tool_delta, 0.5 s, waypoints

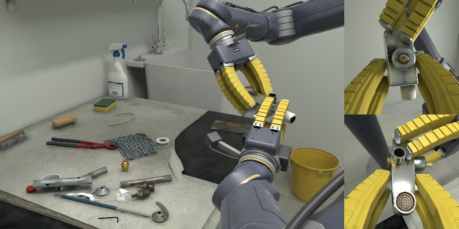R 190 233 662, 42 73 -53, -86 14 -48, 31. L 219 239 621, 43 -27 86, -10 -96 -25, 38. Camera 493, 0 36 93, 100 -1 0

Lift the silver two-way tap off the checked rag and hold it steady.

R500500494500500501520 L500501501500500500490
